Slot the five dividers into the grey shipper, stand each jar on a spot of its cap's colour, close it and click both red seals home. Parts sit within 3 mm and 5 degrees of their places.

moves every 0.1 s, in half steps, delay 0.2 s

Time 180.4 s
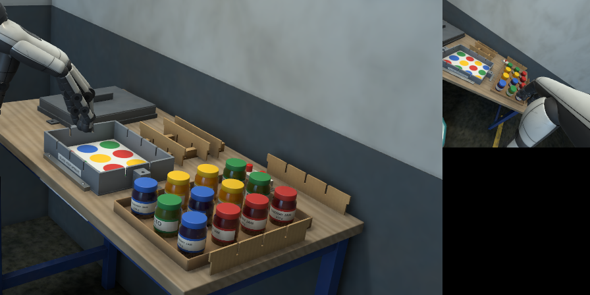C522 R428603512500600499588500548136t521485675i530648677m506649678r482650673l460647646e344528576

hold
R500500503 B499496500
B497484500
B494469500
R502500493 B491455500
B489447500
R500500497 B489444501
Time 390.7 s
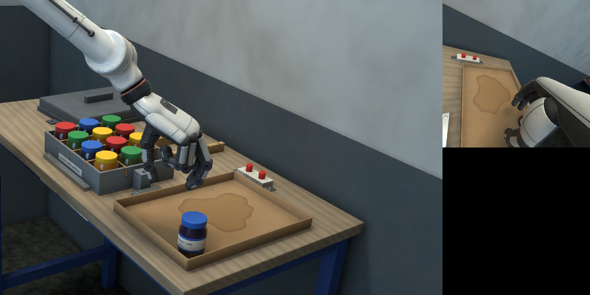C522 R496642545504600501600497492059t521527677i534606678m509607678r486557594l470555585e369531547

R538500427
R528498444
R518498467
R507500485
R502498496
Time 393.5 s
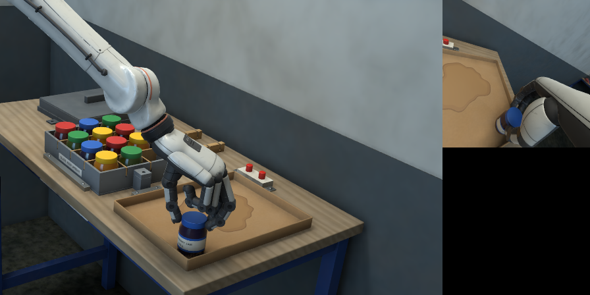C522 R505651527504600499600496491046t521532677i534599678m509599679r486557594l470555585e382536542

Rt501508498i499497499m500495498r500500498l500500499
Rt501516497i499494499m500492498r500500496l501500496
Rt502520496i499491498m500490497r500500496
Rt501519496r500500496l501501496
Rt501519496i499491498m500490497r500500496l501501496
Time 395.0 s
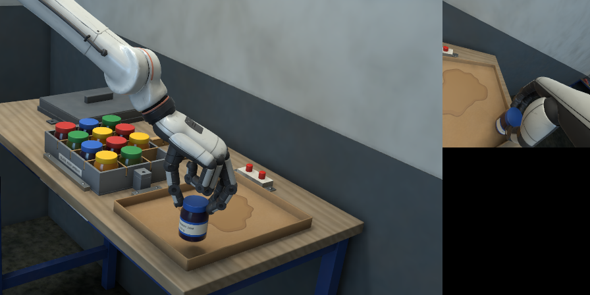C522 R505636527504600499599496491043t521533676i534597678m509598678r486559581l469559573e376533543

R476450572
R471476591
R467494599
R465496601
R465496601
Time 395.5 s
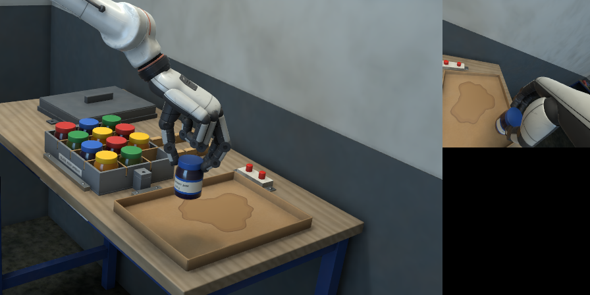C522 R499625547504600499599496491043t521533676i534597678m509598678r486560580l469559572e365531548

R467498599
R468498601
R467498599
R467496599
R465498598
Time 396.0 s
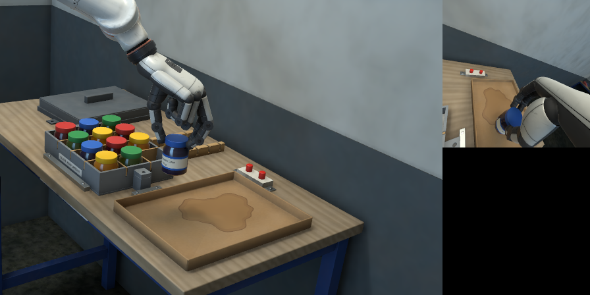C522 R490625574504600499599495491043t521533676i534597678m509598678r486560580l469559572e358530550

R467500599
R467498599
R467498599
R467502594
R473516577
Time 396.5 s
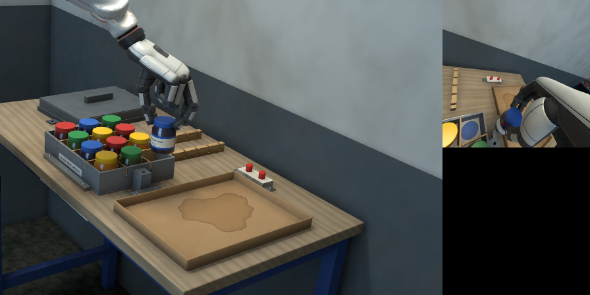C522 R480625604504600499599496491043t521533676i534597678m509598678r486560580l469559572e359530553

R480532557
R488538531
R496532511
R499516498
hold
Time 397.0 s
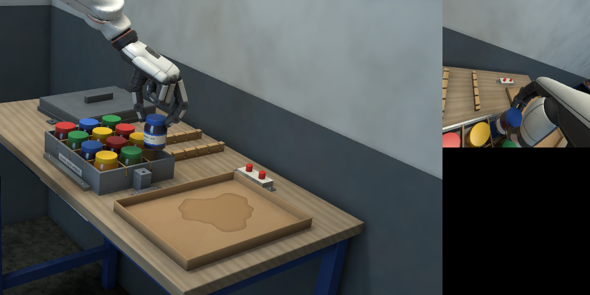C522 R476634615504600500600496491043t521533676i534597678m509598678r486560580l469559572e363531557

hold
R499496498
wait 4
R499496496
hold
hold
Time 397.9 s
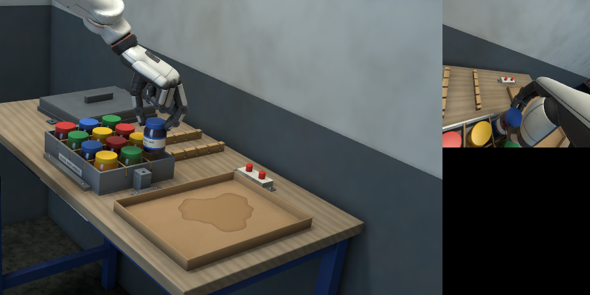C522 R476634615504600500600496491043t521533676i534597678m509598678r486560580l469559572e363531557

hold
R499516498500498497500
R496536498
R496554498500500497500
R499556498
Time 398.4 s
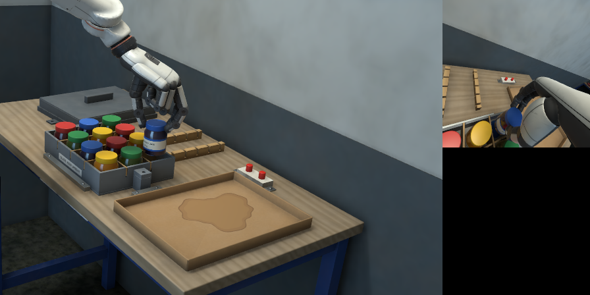C522 R476638614505600500600495492043t521533676i534597678m509598678r486560580l469559572e364531558

R499548498
R499532498
R498514497
hold
hold
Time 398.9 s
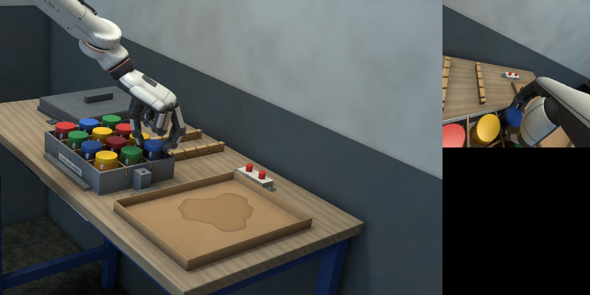C522 R476649615506600500600494492043t521533676i534597678m509598678r486560580l469559572e368532561

hold
R498498501t503520496m499490497r500501499
R498502501
R497504500
R497504500t501515497i499493498m500493498
Rt500505499i500498499m500498499
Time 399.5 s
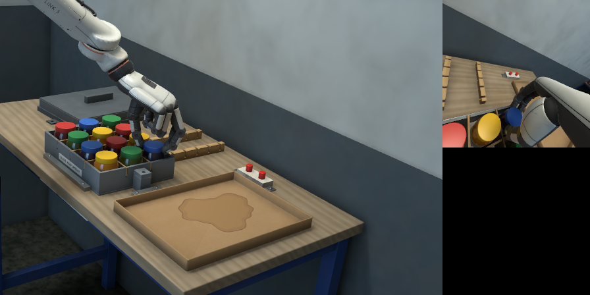C522 R476650615506600500600494492043t522533677i534597678m508598678r486561579l469559572e369532561

Rt500499500i500501500m500501500
Rt500498500i500501500m500501500
Rt500498500i500501500m500501500
Rt500498500i500502500m500502500
Rt500496500i500505500m500505500r500499502l500499502
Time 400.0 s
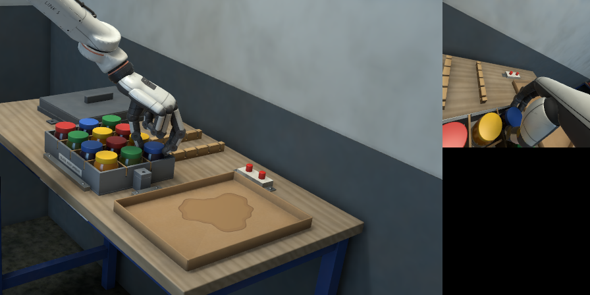C522 R476650615506600500600494492047t522531677i534600678m509600678r486561579l469559572e369532562

Rt499498500
Rm500502500r500497508l501497507
Rr500498506l501499504
Rl502497505
Ri499499500r500500503l501498504
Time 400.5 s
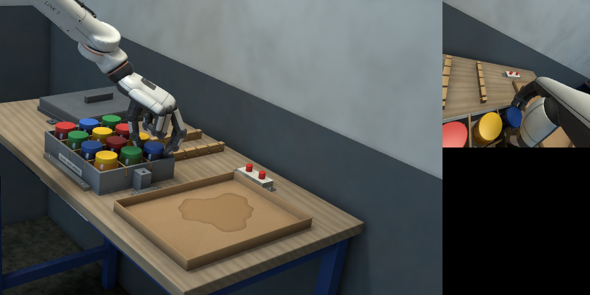C522 R476650615506600500600494492055t521528677i534605678m509605678r486558586l469556578e369532562

hold
Rr500500503l500500503
Rr500500503
R499494498r500500503l501501502
R499472498r500500503
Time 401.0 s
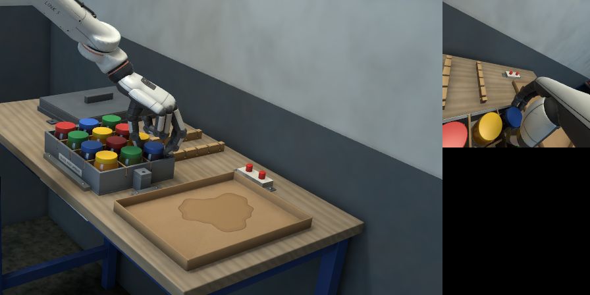C522 R476650615506600500600494492054t521528677i533604678m509605678r486558591l470555583e369532562

R497452502500498500500t500503500i500497500m500496500l500501501
R490450517500486500500t500508500i500491500m500491500
R481464531500476500500t500512500i500488500m500487500
R475482543500468500500t500511500i500495500m500494499
R474494552500464500500t500503500i500495500m500495499
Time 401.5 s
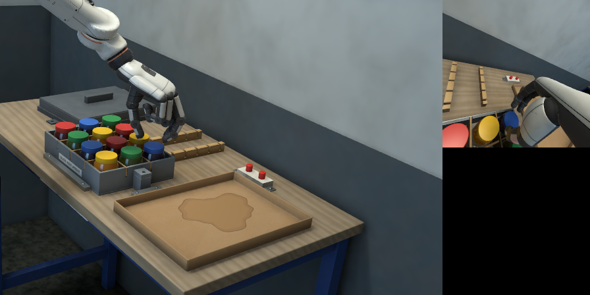C522 R474641619506600501600494501038t521536677i533595678m509595679r486558594l469556585e364531558

R472500553501462502500t500503500
R470500554501460502500t500503499i500497499m500497499r500500499l501500499
R470498554503462500500t500501500i500499500m500499500r500499500l501500500
R470500554503462500500t500504499i500497500m500499500r500500499l500500499
R470500554503462500500t501509498i500494499m500496499r500500496l500500497
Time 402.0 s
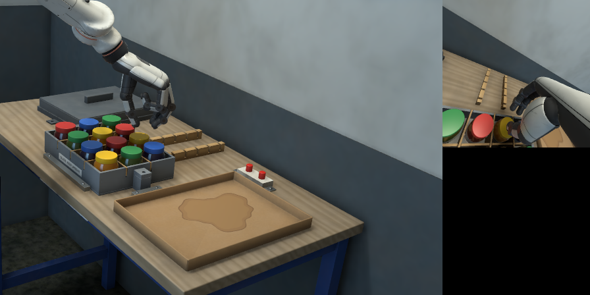C522 R466640634506600502593494536025t522543676i533590678m509590677r486557593l470556584e363531558

R472500556503460500500t500499501i500501500m500500501r500500501l500500501
R472500556503462500500t499496501
R472500556503462500500t499495501
R470498554501460502500
R470498554501460502500
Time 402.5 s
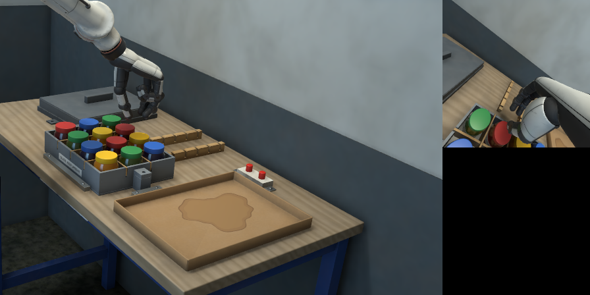C522 R459640649505600503574494566025t521543677i533590678m509590678r486557594l470556585e365531561

R470498557504460502500
R470500557504462502500
R472498556503462500500
R472498556501462502500
R470498554502462503500
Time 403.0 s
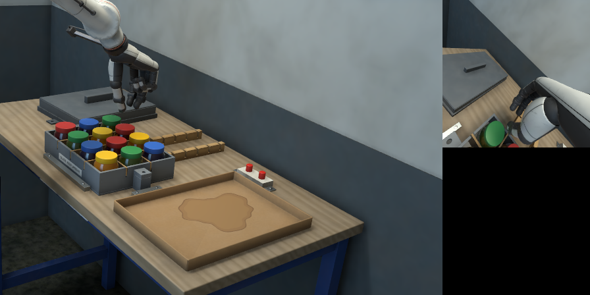C522 R451640664504600504545494589026t521543676i533590678m509590678r486557594l470556585e370534566

R469500555504460502500
R470500554503462500500
R472498553501462502500
R472498553502462503500
R472500556502462503500
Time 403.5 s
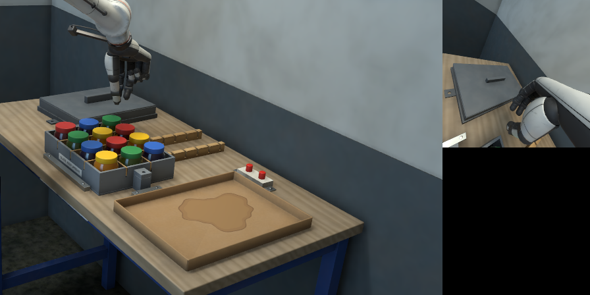C522 R443640679503600505511495599026t521543676i533590678m509590678r486557594l470556585e377538575

R472500553501462502500
R470498554501462502500
R472498553501462502500
R472500553501462502500
R472500553503462500500
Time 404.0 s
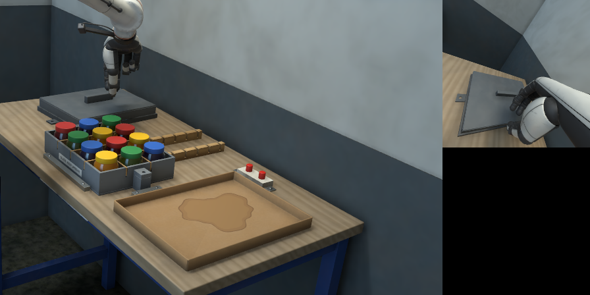C522 R435640695500600505475495597026t521543676i533590678m509590678r486557594l470556585e384546587

R472498553503462500500
R470498554501462502500
R472500553501464502500
R474504552501466502500
R478508544501470502500
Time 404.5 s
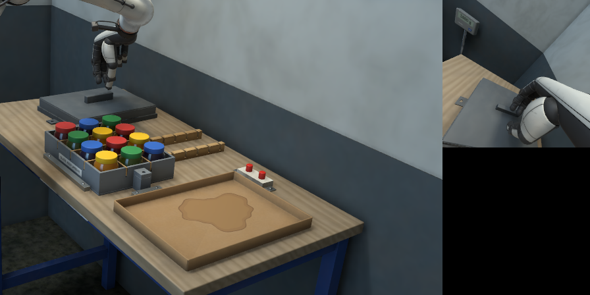C522 R427641712498600505439495579026t521543676i533590678m509590678r486557594l470556585e391560602

R484518529500478500500
R491524514500488500500
R497516502
R499504498
hold
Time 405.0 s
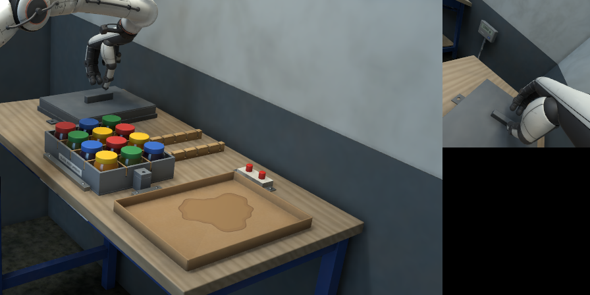C522 R424645718498600504429496570026t521543676i533590678m509590678r486557594l470556585e394574611

hold
hold
R496512495
R494528495501502502500
R495536496
R498532497
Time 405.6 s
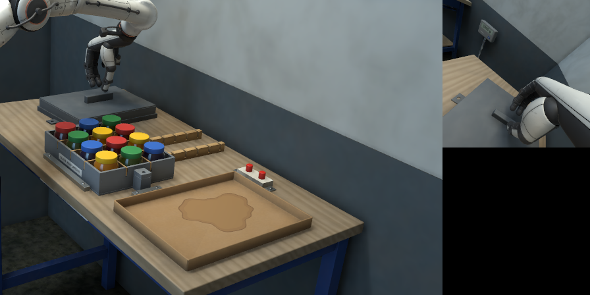C522 R423649717497600504429495571026t521543676i533590678m509590678r486557594l470556585e394573611

R499526496
R499520496
R500510497
R499502498
hold
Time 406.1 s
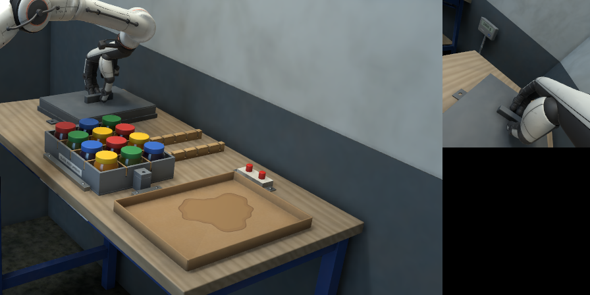C522 R423655717497600504429495571026t521543676i533590678m509590678r486557594l470556585e394574611

Rt500503500i500497500m500496500
Rt500505500i500495500m500494500
Rt500505500i500495500m500494499
Rt500504500i500495500m500494499
Rt500504500i500495500m500495500
Rt500504500i500495500m501500500
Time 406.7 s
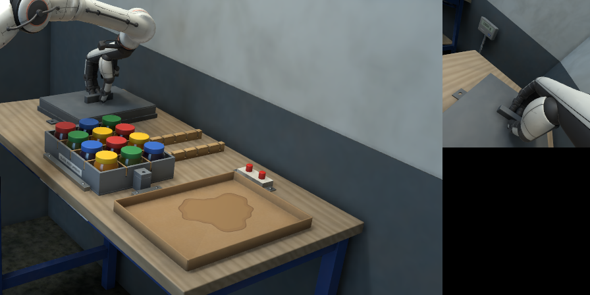C522 R423655717497600504429495571014t521548677i533584678m509583678r486557594l470556585e394574611

Rt500501499i500499499m500499499
Rt501512496i499495498m500494497r500500497l500500498
Rt502523492i498489496m499488495r500500496l501500496
Rt503530489i497485495m499484493r500500496
Rm499485493r500500496l501501496
Rr499500496l501501496
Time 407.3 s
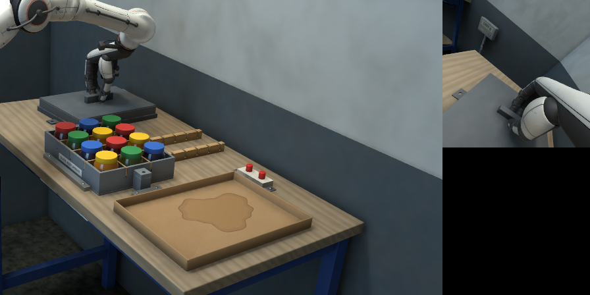C522 R423656717497600504429495571010t521550676i533581678m509582678r486557590l470556582e394574611

Rt503529489i498486494r499500496
Rr500501496l500501497
hold
R500492497i497486495r500501496l500501497
R500470497
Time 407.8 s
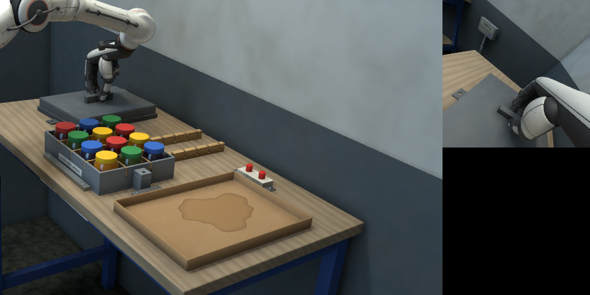C522 R423656717497600504429495571010t521550676i534581678m509582678r486557585l470557577e394574611

R498442497r499501497l500501497
R498416497
R499406496r500502498l500501498
R502406489500504500500
R503414478500510500500
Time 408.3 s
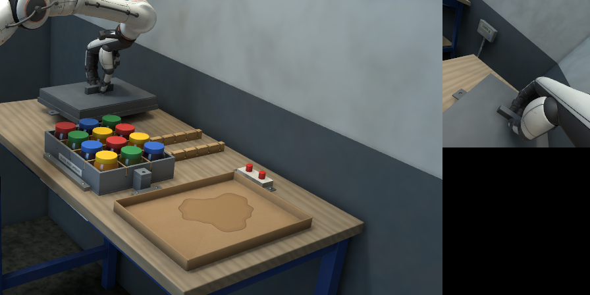C522 R423643717497600505429495571010t521550676i533581678m509582678r486558581l469559573e393571610

R509444458500520500500t504529489r499502499
R513470440500528500500
R515488429500534500500
R516492424500536500500
R516496421500538500500
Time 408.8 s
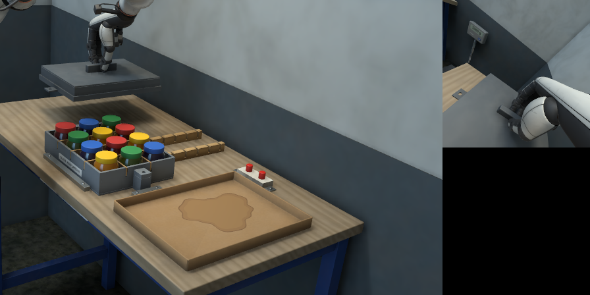C522 R426629705498600506446494584010t522550676i533581678m509582678r486561579l469559572e387553596

R518496420500538500500
R516494421499538498500
R517494423497538500500
R515496422497536500500
R517496423499536498500
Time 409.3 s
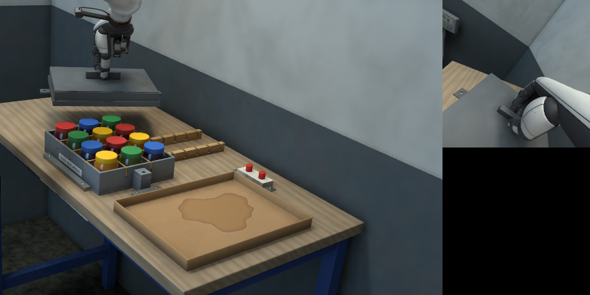C522 R431629685500600506479494598010t522550676i533582678m509581678r485561579l469559572e376538576

R516496421499538498500
R518494420499538498500
R517496423497538500500
R517496423497538500500
R516496424497538500500
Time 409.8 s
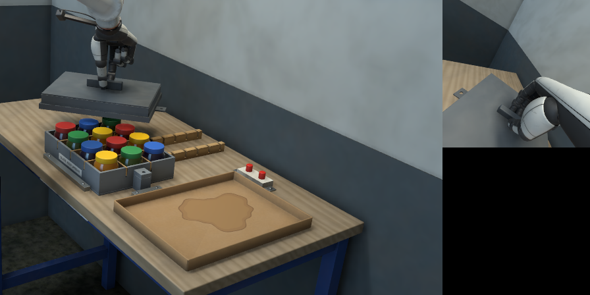C522 R436629666502600507511493599010t522550676i533581678m509581678r485561579l469559572e364531561

R517494423499536498500
R517494423499536498500
R519496424497538500500
R519496424497538500500
R519496424497538500500
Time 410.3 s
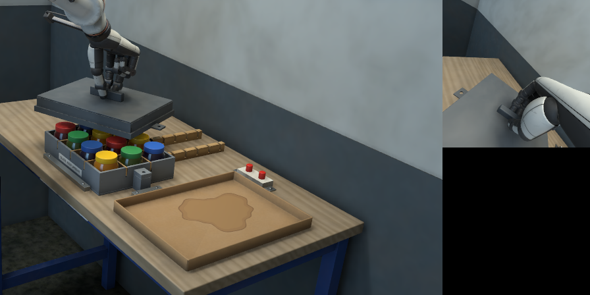C522 R441629643503600506549493587010t522550676i533582678m509581678r485561579l469559572e352529549

R518496427497536500500
R517498433497534500500
R514504448497526500500
R511510467496514498500
R505510484494506499500
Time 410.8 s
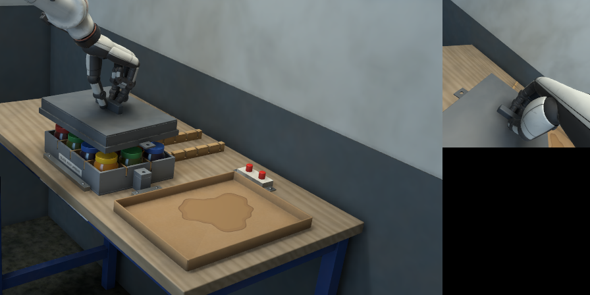C522 R445630626504600506573493568010t522550676i533582678m509581678r485561579l469559572e342530542

hold
hold
R502496499
hold
hold
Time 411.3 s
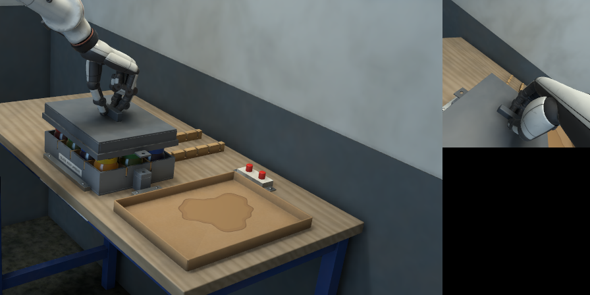C522 R446632623505600504576494564010t522550676i533582678m509581678r485561579l469559572e342530543

R499510498500498500500
R499524498
R499534498501498502500
R500534500
R500528497
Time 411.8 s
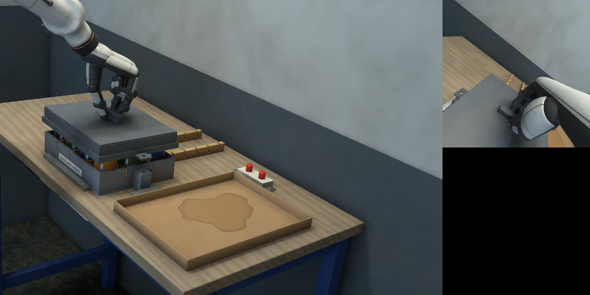C522 R446637623504600504575494566010t522550676i533582678m509581678r485561579l469559572e344530544

R500522497
R499516498
R499514498
hold
hold
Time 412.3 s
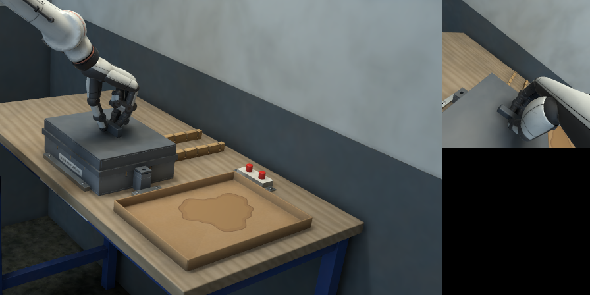C522 R446643623504600504575494566010t522550676i533582678m509581678r485561579l469559572e348529546

hold
R499504498t501515495i499493497m499493497
Rt500499500i500499500m500499500
Ri500501500m500501500
Rt500499500i500502500m500502500
Rt500499500i500502500m500502500
Rt500497500i500503500m500502500
Rt500494500i500504500m500505500r500498505l501498505
Rt499493501
Rt499493501r500497509l501497508
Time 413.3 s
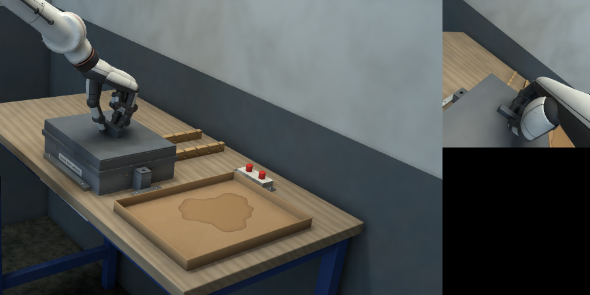C522 R446643623504600504575494566017t522548676i533586678m509586678r486560581l469559573e348529546

Ri500501500r500499506l500499505
Rt499494501r500500505l500500504
Rr500500503l501500502
Rt499495502r500500503l501499503
Rt499495502l501500502
